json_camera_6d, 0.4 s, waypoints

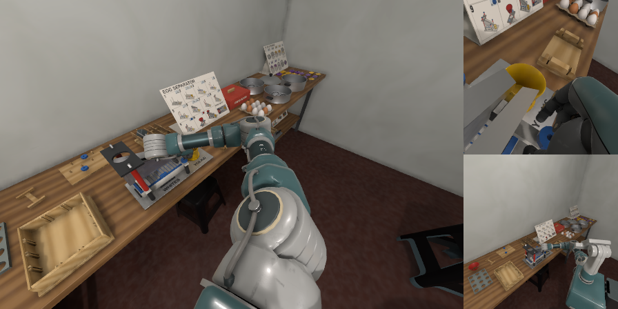R -233 15 710, -19 57 80, 55 -61 57, 19, tips 15 23 124, 15 71 125, 6 44 70, -10 41 63, -22 40 57. Base. Head -65 45. Camera 625, 0 -70 -71
{"arm": {"position": [-0.233, 0.015, 0.710], "rotation": [-0.814, -0.548, 0.193, 0.548, -0.612, 0.570], "gripper": 0.019, "thumb": [0.015, 0.023, 0.124], "index": [0.015, 0.071, 0.125], "middle": [0.006, 0.044, 0.070], "ring": [-0.010, 0.041, 0.063], "little": [-0.022, 0.040, 0.057]}, "base": [0.000, 0.000, 0.000], "head": [-1.135, 0.786]}

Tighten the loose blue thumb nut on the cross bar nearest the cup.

{"arm": {"position": [-0.234, 0.015, 0.711], "rotation": [-0.815, -0.542, 0.204, 0.548, -0.607, 0.576], "gripper": 0.019, "thumb": [0.015, 0.023, 0.124], "index": [0.015, 0.069, 0.125], "middle": [0.006, 0.044, 0.075], "ring": [-0.010, 0.040, 0.066], "little": [-0.021, 0.039, 0.059]}, "base": [0.001, 0.000, 0.001], "head": [-1.135, 0.786]}
